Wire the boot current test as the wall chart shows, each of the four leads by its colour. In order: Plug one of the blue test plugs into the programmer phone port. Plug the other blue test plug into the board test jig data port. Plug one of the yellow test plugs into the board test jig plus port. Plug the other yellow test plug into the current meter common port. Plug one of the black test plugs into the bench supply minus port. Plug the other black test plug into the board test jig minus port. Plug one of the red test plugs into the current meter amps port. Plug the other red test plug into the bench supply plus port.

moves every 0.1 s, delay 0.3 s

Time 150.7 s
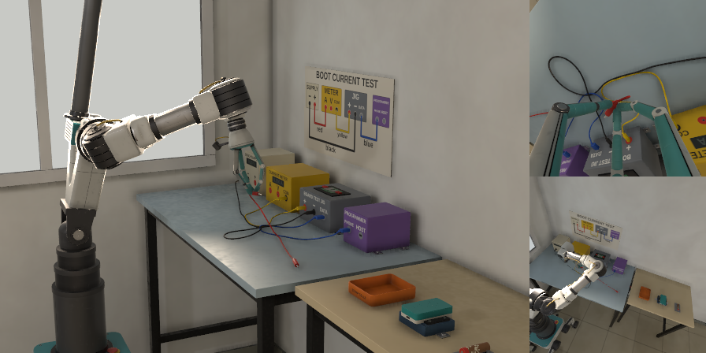C513 R486648850526596487549499587004t500483698i503501700m496501700e472563769

R476505568500454500500
R478506567500455500500
R482508563500458500500
R488511557500463499500
R498518545500473499500e502519524
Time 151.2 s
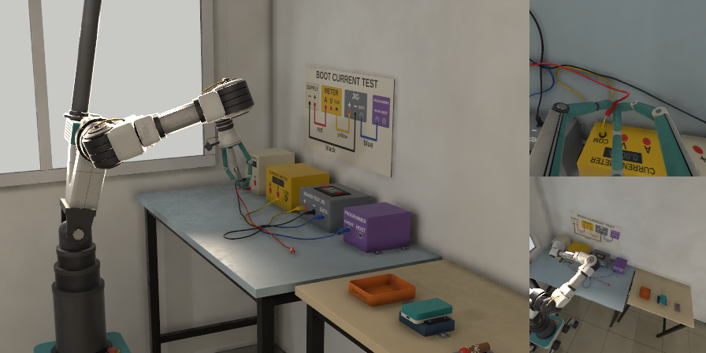C513 R478651877528596503491500600004t500483698i503501700m496501700e473565786

R508523533501482500500e502518518
R513523521501491500500e503518511
R513519513e503515506
hold
R503505503
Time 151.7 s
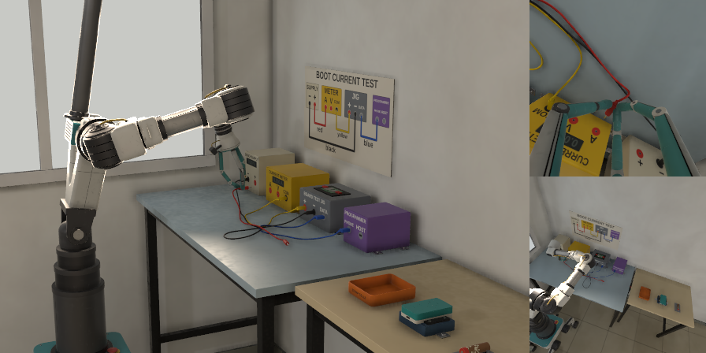C513 R477657894526596512457500590004t500483698i503501700m496501700e473571796

hold
hold
hold
hold
R507499503
R515499507
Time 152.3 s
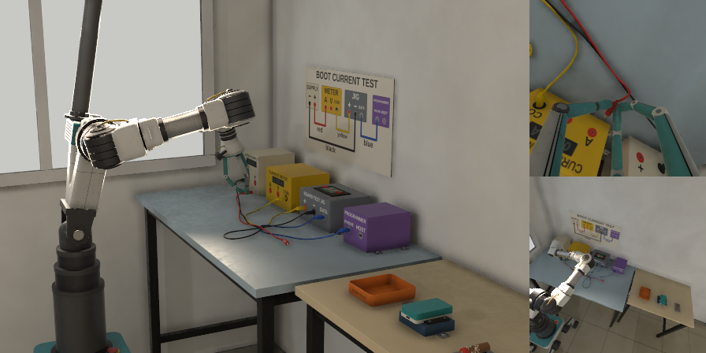C513 R479661897526596513455500589004t500483698i503501700m496501700e474574798

R524499511
R529499513500500499500
R526499512
R520499510
R512499507
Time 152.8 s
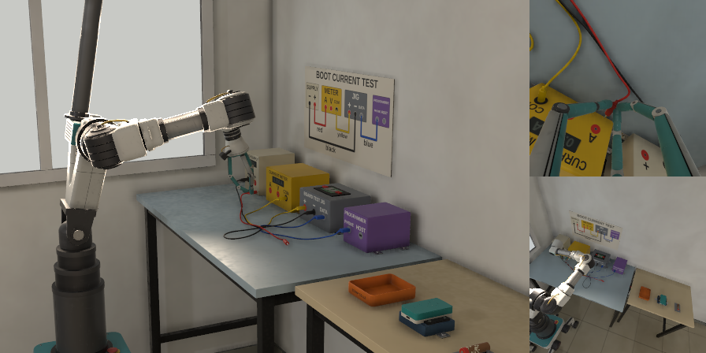C513 R486661899526596513455500589004t500483698i503501700m496501700e474576799

hold
hold
hold
hold
hold
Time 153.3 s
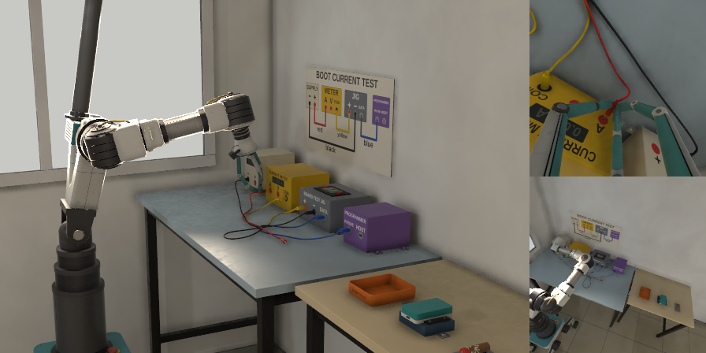C513 R491661902526596513455500589004t500483698i503501700m496501700e473577801

R500499501
R502499502
R504499503
R506499504
R507499504
R506499504
Rt500515495i477487488m524488488e499499502
Rt500518494i474486486m526486486
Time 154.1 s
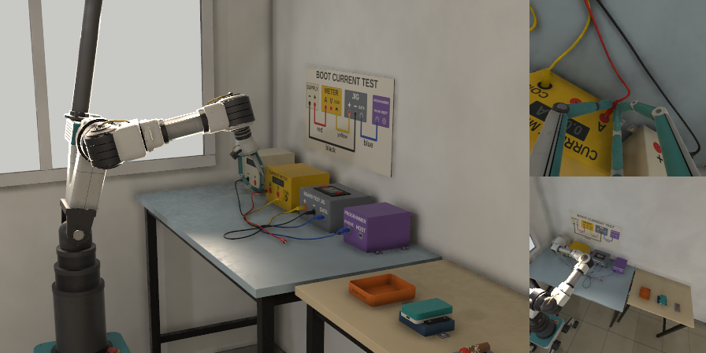C513 R493661902526596513455500589004t500483698i503501700m496501700e473577802

Rt500520493i471484484m529485484
Rt500521492i470483483m530484483
hold
Rt500491500i502502500m498502500
hold
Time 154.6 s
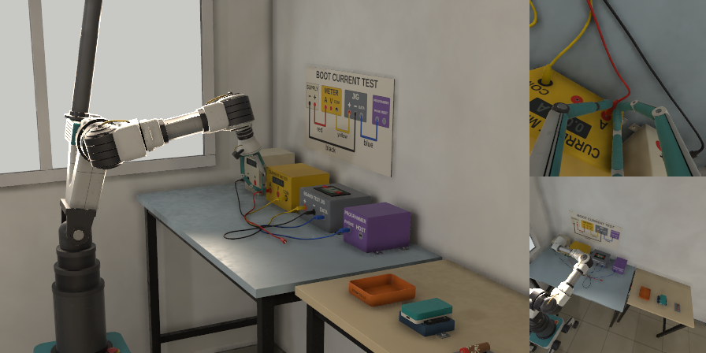C513 R494661903526596513455500589003t500483698i504502700m497501700e473577802

Rt500490501
Rt500493501i500501500
Rt500498501
Rt500501501
hold
